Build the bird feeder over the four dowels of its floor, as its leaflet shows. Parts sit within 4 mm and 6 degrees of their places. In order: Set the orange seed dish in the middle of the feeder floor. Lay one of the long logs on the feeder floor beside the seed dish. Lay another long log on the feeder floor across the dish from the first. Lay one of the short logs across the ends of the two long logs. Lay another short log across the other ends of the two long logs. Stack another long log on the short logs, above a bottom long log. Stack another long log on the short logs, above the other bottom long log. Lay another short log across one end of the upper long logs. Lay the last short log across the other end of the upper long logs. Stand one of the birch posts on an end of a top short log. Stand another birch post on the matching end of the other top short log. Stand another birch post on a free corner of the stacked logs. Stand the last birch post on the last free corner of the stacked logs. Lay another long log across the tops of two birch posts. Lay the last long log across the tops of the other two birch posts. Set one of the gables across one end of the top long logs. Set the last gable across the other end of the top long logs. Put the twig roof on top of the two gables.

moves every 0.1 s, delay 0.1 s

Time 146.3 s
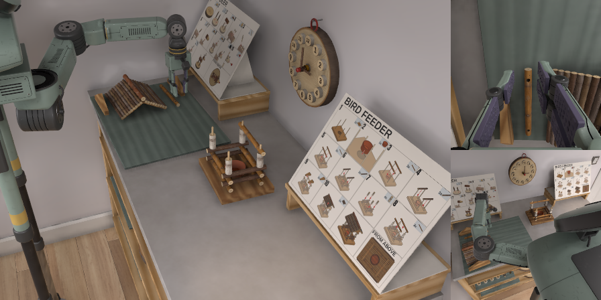C535 R455723672500600499411500455031e368665650

R481512533
R487508522
R492505514
R496502506
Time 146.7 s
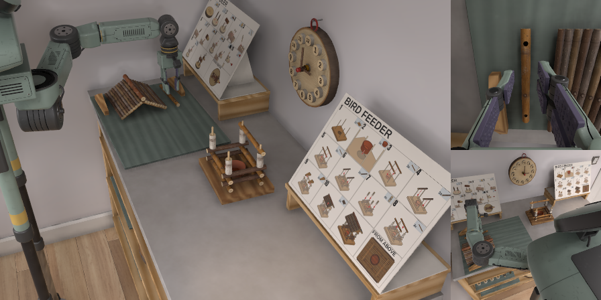C535 R447728686500600500411500454031e364669651

hold
R500500500
R500500500500499500500
hold
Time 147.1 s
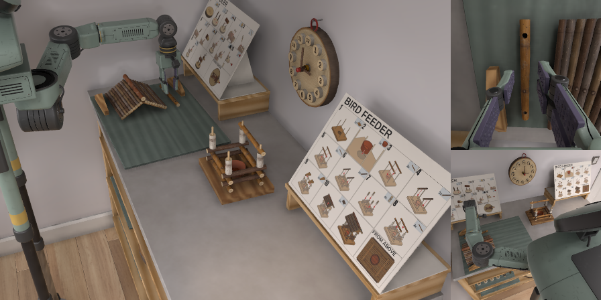C535 R446729687500600500411500454031e363669651

hold
R501506500
R501512500
R501518500
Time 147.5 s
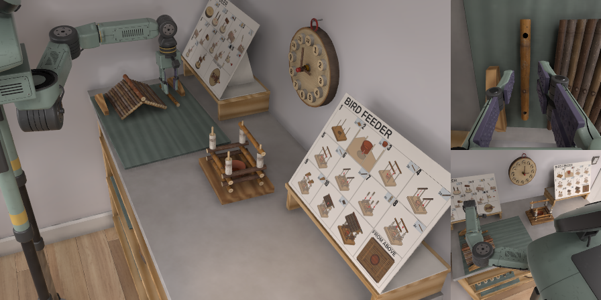C535 R446730687500600500411500454031e363670651

R501519499
R501516499
R500510500
hold
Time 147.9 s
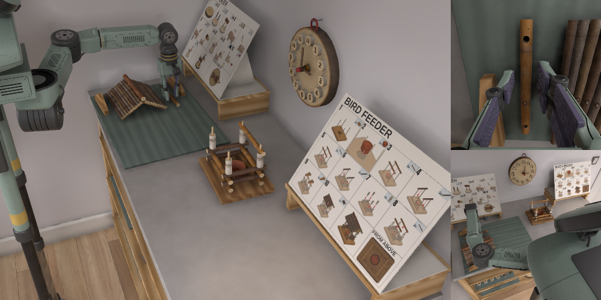C535 R447737687500600500411500454031e364673652

hold
R500500500500500500477
hold
R500501500
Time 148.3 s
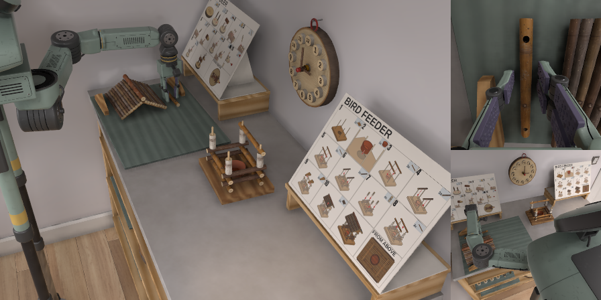C535 R447738687500600500411500454031e363673652

hold
hold
hold
hold
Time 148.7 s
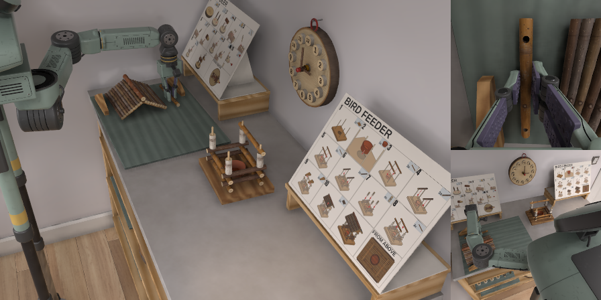C535 R447738687500600500411500454014e363674652

hold
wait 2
R500492499
R501482496
R506470486
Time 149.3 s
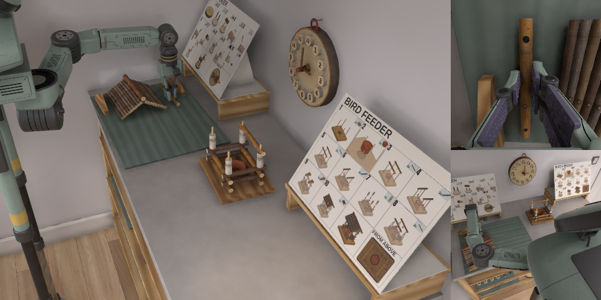C535 R447736687500600500411500454014e363673652

R510465474
R515468461500501500500
R517475454500502500500
R519479451
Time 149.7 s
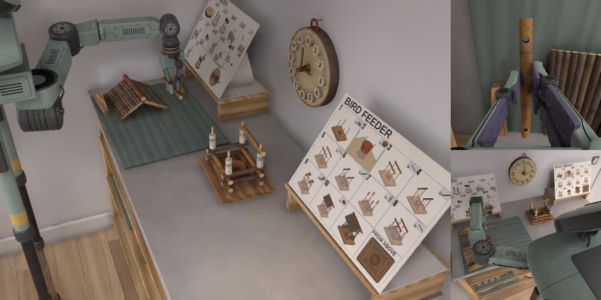C535 R451723675500600501411501454014e364666650

R519480451499501500500
R519480450499501501500
R518481451499502500500
R519480450500502500500
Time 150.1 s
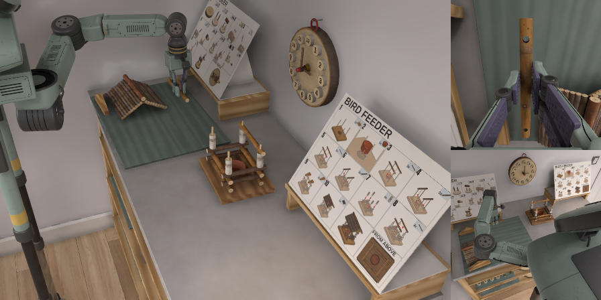C535 R459714654500600501410500456014e368660649

R519480451
R519480450499501500500
R519480451499502500500
R518480451
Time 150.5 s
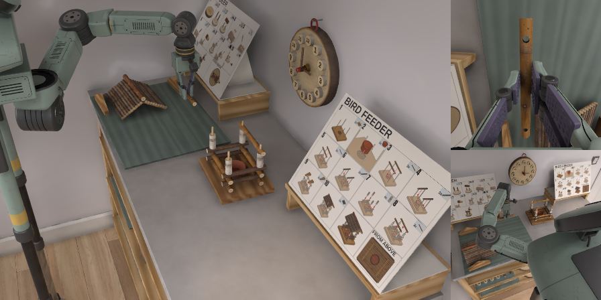C535 R467706633500600500409500458014e377654646

R519480450500502500500
R519480451e532498491
R519481452499501500500e534501490
R519482450499501500500
